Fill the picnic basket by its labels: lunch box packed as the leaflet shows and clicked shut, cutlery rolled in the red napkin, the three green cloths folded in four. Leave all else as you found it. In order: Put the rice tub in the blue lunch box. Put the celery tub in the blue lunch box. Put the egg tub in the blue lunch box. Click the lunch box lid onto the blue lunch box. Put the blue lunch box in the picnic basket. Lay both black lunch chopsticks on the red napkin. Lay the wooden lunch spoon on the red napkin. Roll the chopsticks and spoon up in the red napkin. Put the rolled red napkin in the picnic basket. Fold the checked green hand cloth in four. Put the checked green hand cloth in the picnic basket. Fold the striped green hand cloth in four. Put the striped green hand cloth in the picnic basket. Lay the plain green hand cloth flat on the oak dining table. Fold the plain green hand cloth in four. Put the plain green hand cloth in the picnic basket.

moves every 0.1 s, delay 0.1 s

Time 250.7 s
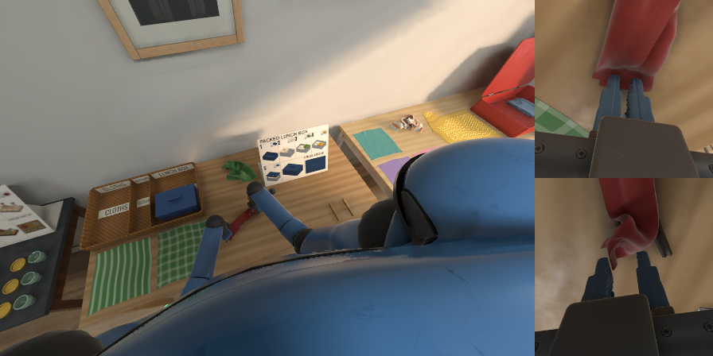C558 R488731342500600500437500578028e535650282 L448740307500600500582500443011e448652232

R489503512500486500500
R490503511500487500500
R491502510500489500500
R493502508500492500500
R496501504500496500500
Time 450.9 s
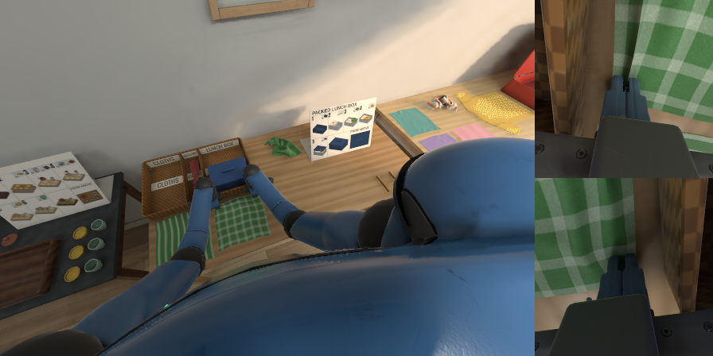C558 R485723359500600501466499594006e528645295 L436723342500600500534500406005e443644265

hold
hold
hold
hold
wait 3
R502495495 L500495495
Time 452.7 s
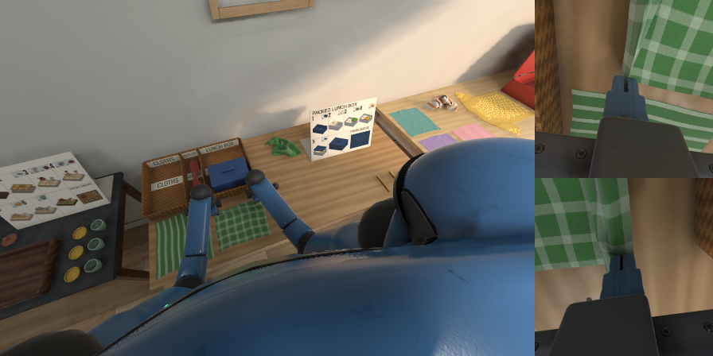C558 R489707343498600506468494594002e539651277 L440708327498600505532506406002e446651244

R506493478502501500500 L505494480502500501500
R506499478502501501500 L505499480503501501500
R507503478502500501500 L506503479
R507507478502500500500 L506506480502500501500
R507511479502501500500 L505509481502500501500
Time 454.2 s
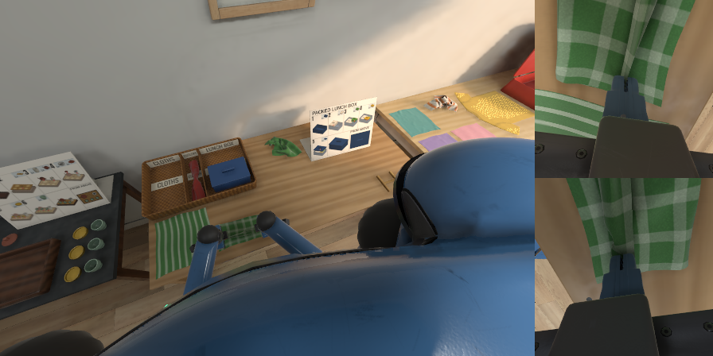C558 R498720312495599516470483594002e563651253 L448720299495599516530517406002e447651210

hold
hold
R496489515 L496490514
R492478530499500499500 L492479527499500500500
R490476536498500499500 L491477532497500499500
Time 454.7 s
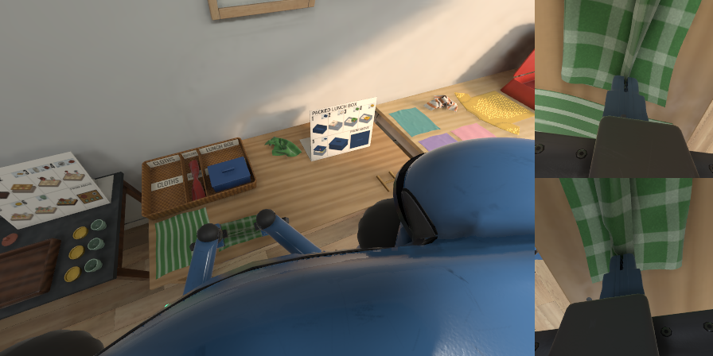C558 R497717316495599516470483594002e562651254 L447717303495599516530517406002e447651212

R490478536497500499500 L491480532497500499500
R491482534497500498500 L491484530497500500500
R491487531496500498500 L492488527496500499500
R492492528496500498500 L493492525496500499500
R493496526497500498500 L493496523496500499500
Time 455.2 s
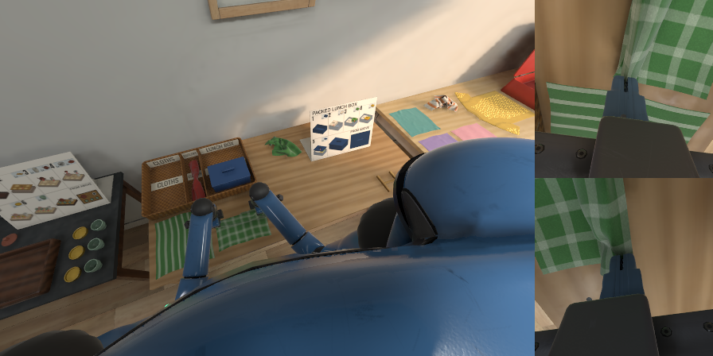C558 R492707334497600509470490595002e547653266 L442708319498600510530510405002e447652231

R494501520498500499500 L495501517
R496506513 L497505511
R500508502502500501500 L499508501502500501500
R503508492504500501500 L502508492504500502500
R505508484505500501500 L504508484505500502500
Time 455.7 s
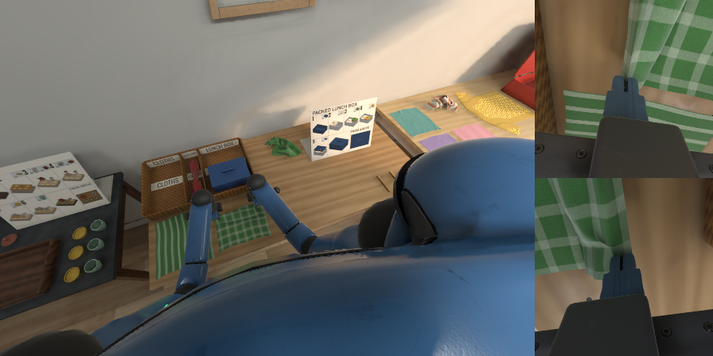C559 R490710340497600509470491595002e542652272 L441711323497600509530509405002e447652238

R506508479505500501500 L505507481505500501500
R508509475505500501500 L506508479504500501500
R508510474505500502500 L506510478504500502500
R508511475504500502500 L506510478505500502500
R508511476504500501500 L506509478504500501500
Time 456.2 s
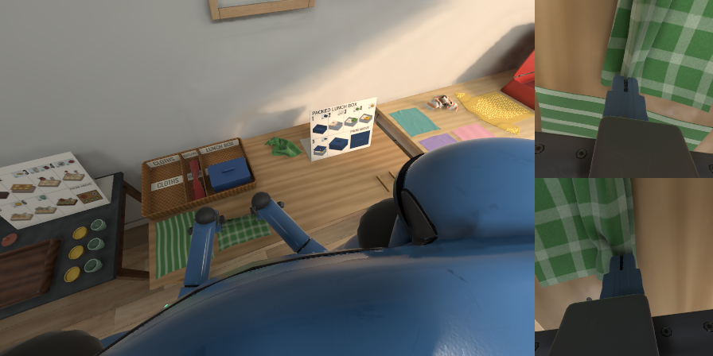C558 R494715329494598517470482594002e551652262 L444716314495598517530518406002e448653226

R506509478 L505508480502500500500
R506508480 L504507483
R505507483 L504506485
R505506485 L503506486
R505506486 L503505487
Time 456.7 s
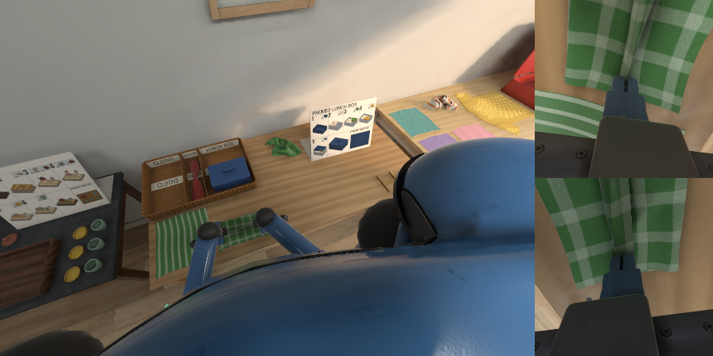C558 R497720317494598520470479593002e561651254 L447720303494598520530520407002e447651212

R504506487 L503505487
R503503492 L502503491500500501500
hold
hold
hold
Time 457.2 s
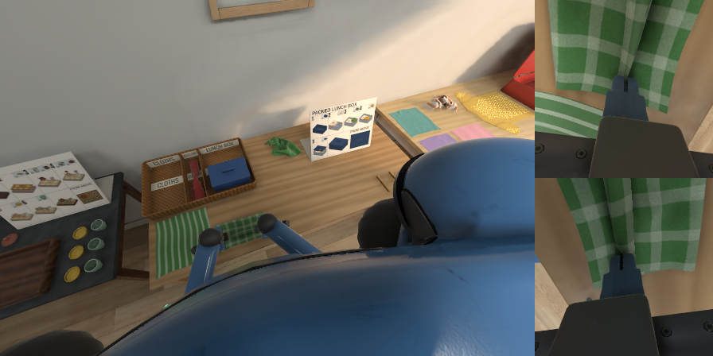C558 R498721313494598520470479593002e564650253 L448721299494598520530521407002e446651209

R500501500 L501500496
R500501499500500500510 L502500491500500500510
R501500497498500499508 L502500492498500499508
R501499496496500499517 L501500495496500499517
R500499498496500499500 L501500497496500499500
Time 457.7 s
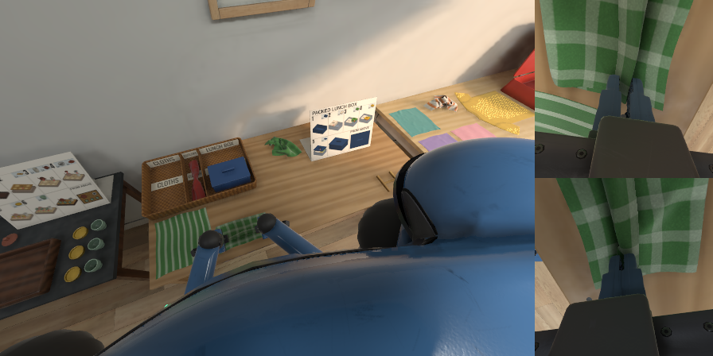C558 R498722312494598517470482594012e563651253 L448721297495598517530518406012e446651208

R501500497496500498500 L501500497496500499500
R502501494496500499500 L502500494496500499500
R502500491496500499500 L503500491496500499500
R503500488496500499500 L504500487496500498500
R504500486496500498500 L504500485495500498500
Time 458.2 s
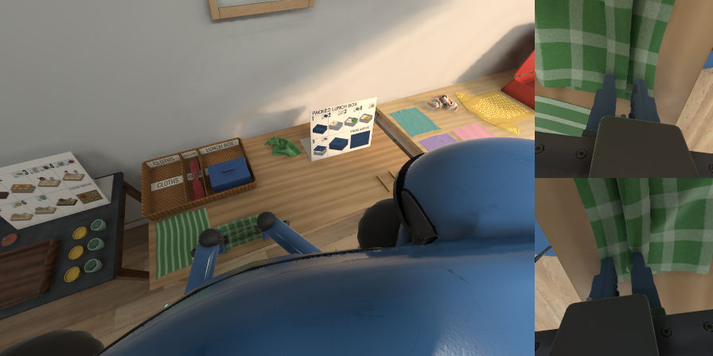C558 R499722309497599510470489595019e563651253 L449722293497599510530511405019e446651208

R505500485495500498500 L505500484495500499500
R505500485494500499500 L505500485495500499500
R504501487495500499500 L504501487495500498500
R503499490497500499503 L503499490496500498503
R502492494498500499500 L502492493
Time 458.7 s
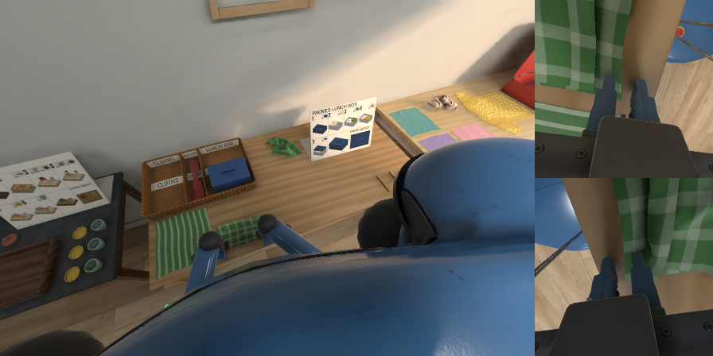C558 R502722301499600501470499595019e564650252 L452722285500600501530501405019e446650206

R501484497499500500505 L501484496499500500504
R500481497 L501482497
R501482498 L501483499500500500505
R503488503 L499488502500496500500
R505493507 L497493506500491500500
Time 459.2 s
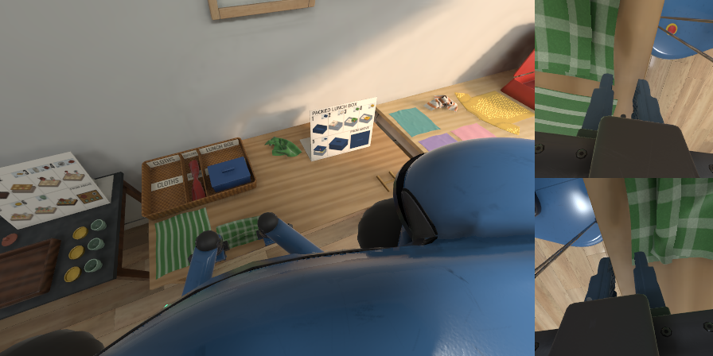C558 R502714300499600500470500595024e566650251 L452714284500600500531500405024e446650204

R507493510 L496495510500488500500
R508492513 L495495511500487500500
R509492514500500499503 L494494511500485500500
R511491515 L494493513500483500503
R511490516 L494493514500482500500
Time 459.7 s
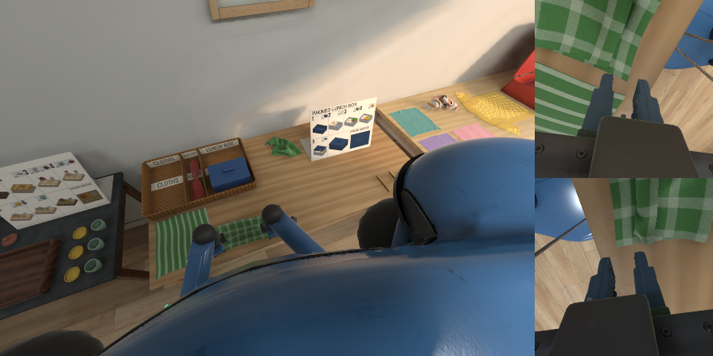C558 R508709307500600500470500595026e563650250 L449710290500600500557500418024e447651210

R511490516 L493493514500482500500
R510490516 L493493513500482500500
R510490515 L494493513500483500503
R510491514 L494494512500484500500
R509492513 L495494511500486501500
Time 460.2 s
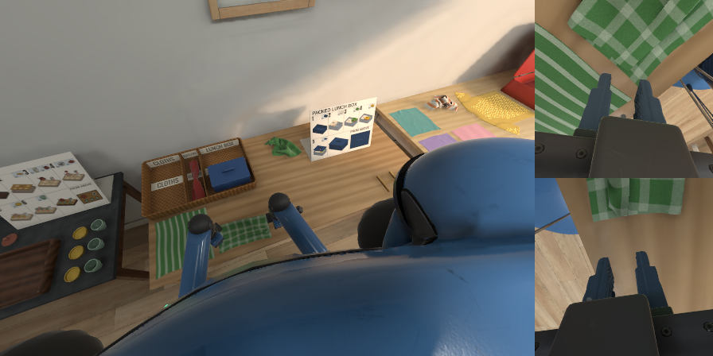C558 R513704315500600500470500595027e559651250 L446707296501600500579500439028e448652216

R507493511 L496495509500488501500
R506494508 L496496508500490500500
R504497505
L500499501500498500500
hold
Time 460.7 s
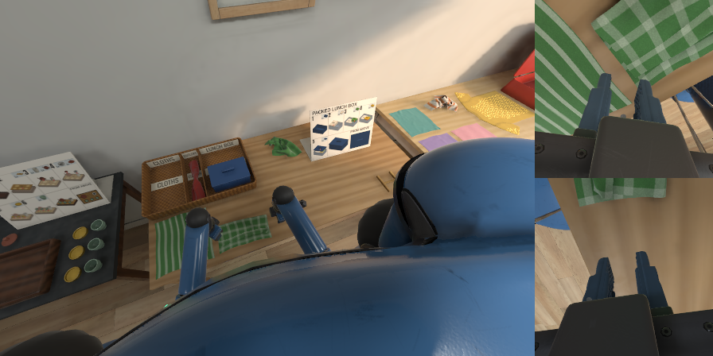C558 R516701320500600500470500595027e556651251 L444705300500600500589500454028e448652220

hold
R497502498500500500504 L501502499500505500503
R494506497500500500507 L502504498500509500506
R492508496500501500500 L502506497500511500500
R490509495500501500511 L502506497500513500510
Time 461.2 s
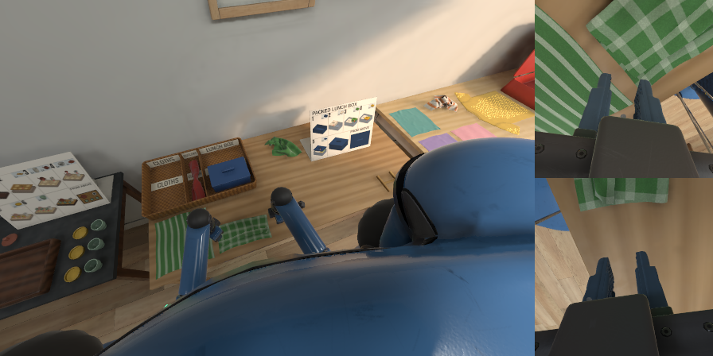C558 R514703319500600500470500595027e557651251 L445706300500600500585500447028e448652220

R489510494 L503507496500515500500
R489511494500501501505 L504508496500517500505
R488511494 L504509496500518500500
R488511494500501500504 L504509495500518500504
R488511494 L504508496500517500500
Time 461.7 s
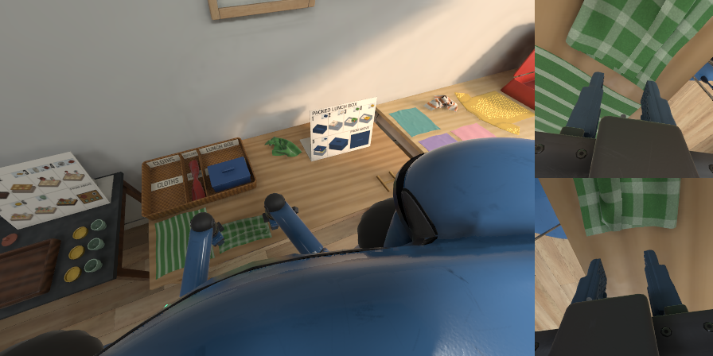C558 R508709315500600500472500596046e558651253 L447711298500600500564500423046e448652218

R488511494500501500503 L504508496500516500503
R489510494 L503508496500515500500
R490509495 L503507497500514500503
R492508495 L503506497500512500500
R494507496 L502505498500510500500
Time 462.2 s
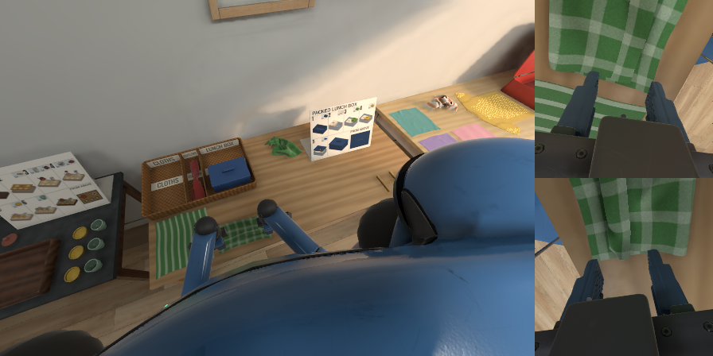C558 R501715312501600500473500596050e558652256 L449715296500600500536500407052e447652216

R497507498 L501506499
R499508500500501501503 L500508499500501499500
R500510500 L500510500
R500512500500500500500 L500511500
R500511500 L500510500
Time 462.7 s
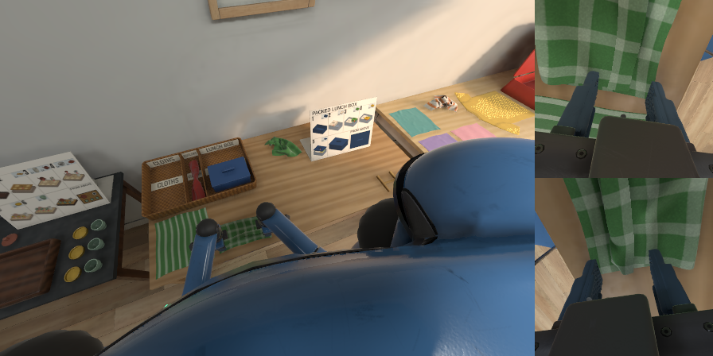C558 R501721312500600500473500596053e557652256 L449720295501600500532500405052e447652216

R500508500 L500508500
R500504500 L500505500
hold
hold
hold
R501500497 L501500497
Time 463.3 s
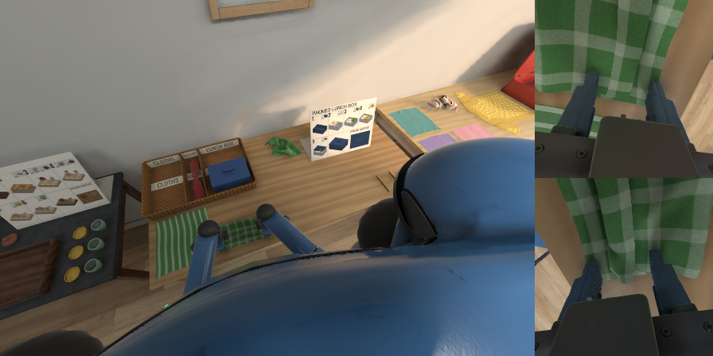C558 R501723312500600500473500596053e557652256 L449723295501600500532500405052e447652216

R501500494 L502500494
R502500493 L503499493
R502500493 L503499493
R502500493 L502500493
R502500493 L502500493
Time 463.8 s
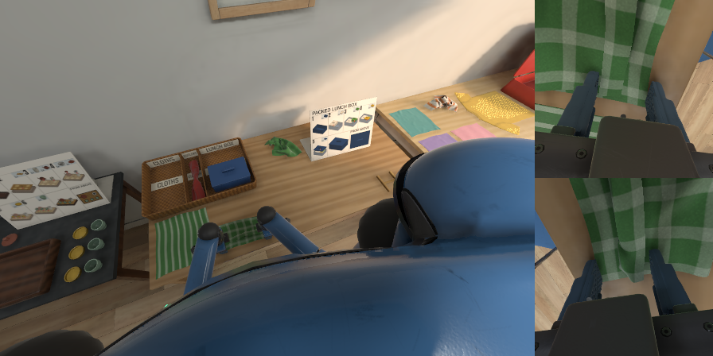C558 R501723309500600500473500596053e559651255 L450723292501600500532500405052e447651213

R502500493 L502500493
R502499494 L502500494
R501499496
hold
hold
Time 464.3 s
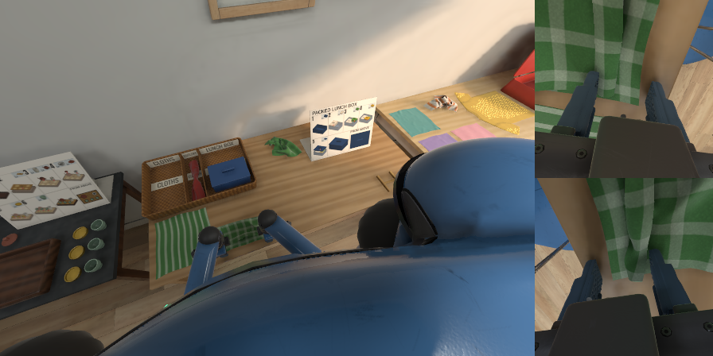C558 R502723306500600500473500596053e561651253 L451723289501600500532500405052e447651211

hold
hold
R501500497 L501499497
R502500495 L502499494
R502500494 L502500493
R502500494 L502500494
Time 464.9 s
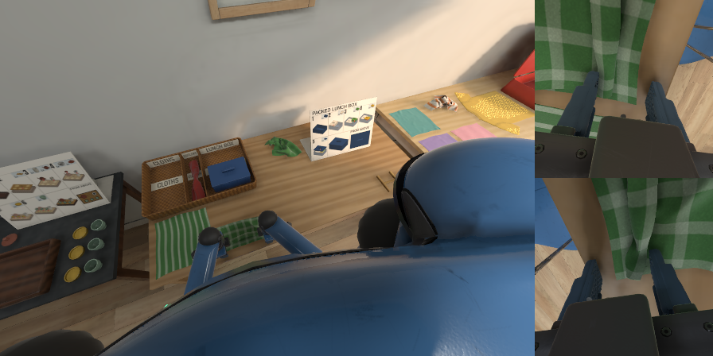C558 R503723304500600500473500596053e562651253 L451723288501600500532500405052e447651209

R502500494 L502500494
R502500494 L502500494
R502500494 L502500494
R501500495 L502500495
R501499497 L501500497
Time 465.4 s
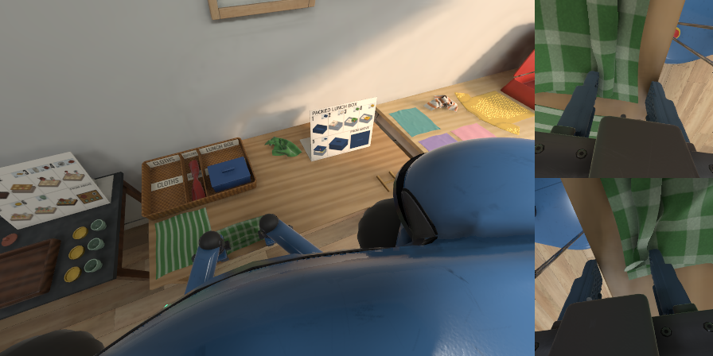C558 R504723301500600500473500596053e565650251 L453723284501600500532500405052e446650206

hold
R500500499
hold
R500500500
R500499500500500500497
R500493501
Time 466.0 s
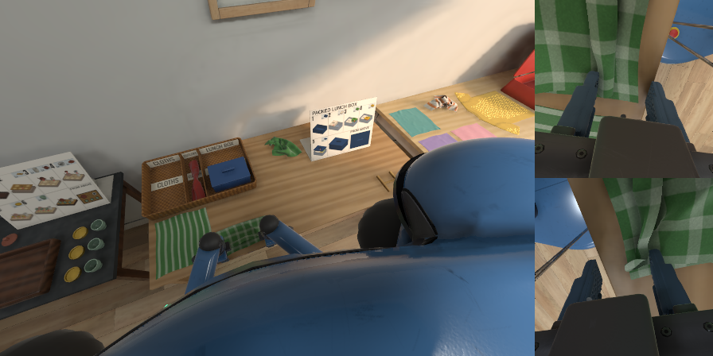C558 R504723300500600500473500596053e565650251 L453723284501600500532500405052e446650206

R499486502500500500495
R498485503
R496488503
R492492503499500502496
R487495504499501504490
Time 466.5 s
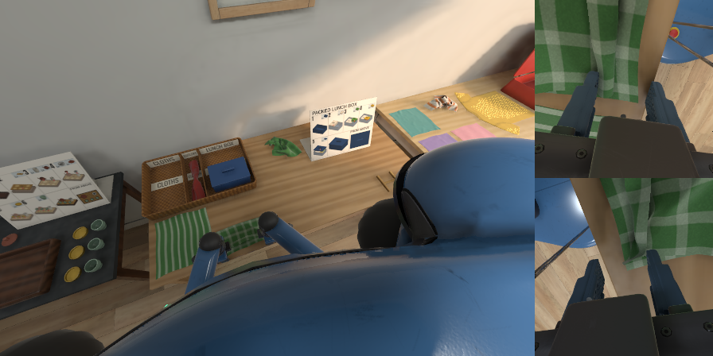C558 R502716302499600499473500596044e564650252 L453723284501600500532500405052e446650206

R483497504499502506500
R480499504499502507493
R478500505498502507500
R476500506498502508493
R474500506498502509500
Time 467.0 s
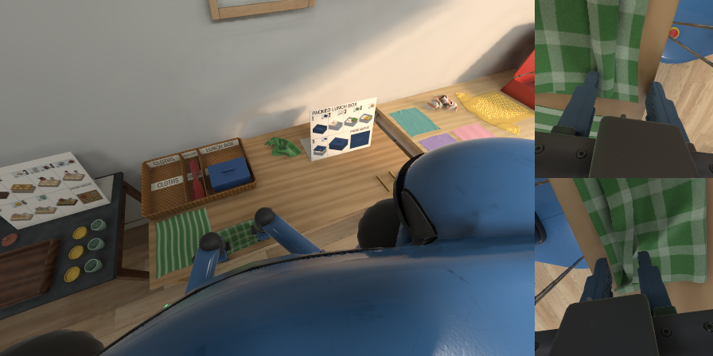C558 R492716304487599497477500597024e561651254 L453723284501600500532500405052e446650206

R473500506498502510493
R473499506498503510500
R473499506498503509493
R474499506499502509500
R475500506499502509500
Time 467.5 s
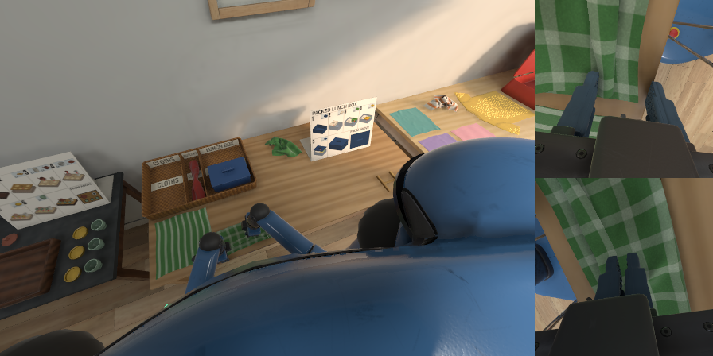C558 R477716307470595495481500598009e556652259 L453723284501600500532500405052e446650206

R477500506498502508500
R480499505498502507491
R483500504499502507500
R486501502499501505500
R490503501500500503500
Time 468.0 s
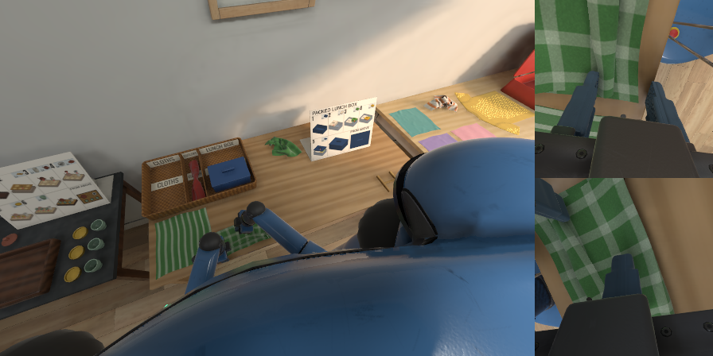C558 R465716310456590493485500599000e551652263 L453723284501600500532500405052e446650206

R494506501
R497508500
R497509499
R498509499
R498508499
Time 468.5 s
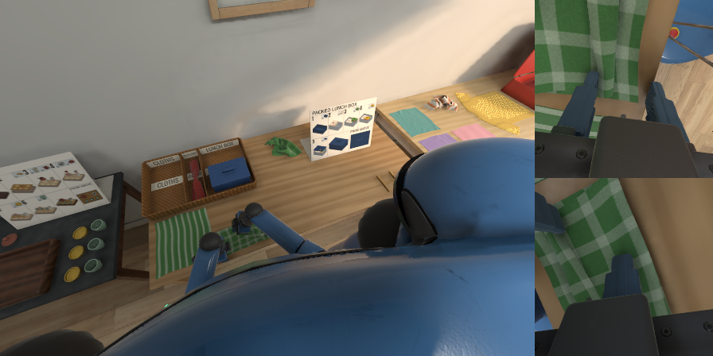C558 R462720310455589493485500599000e549653264 L453723284501600500532500405052e446650206

hold
hold
R500500500
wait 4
R499501500
hold
hold
R499500502
R498500505
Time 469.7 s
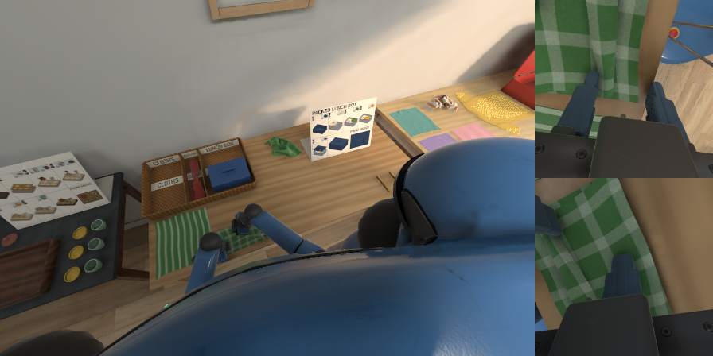C558 R462722310455589493485500599000e549653265 L453723284501600500532500405052e446650206

R498501506
R498501505
R499500505
R499500505
R498501506
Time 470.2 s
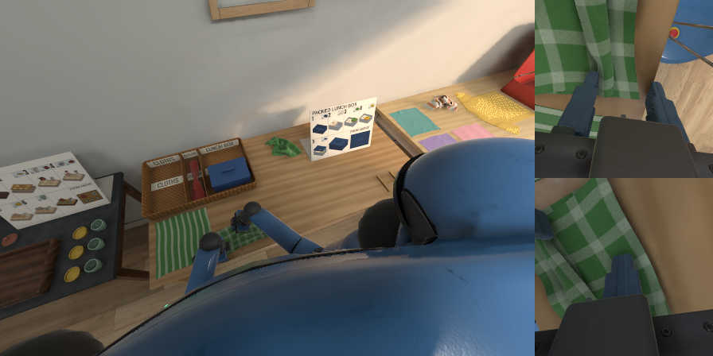C558 R461722313455589493485500599000e547653266 L453723284501600500532500405052e446650206

R498501505
R499501503
hold
hold
hold
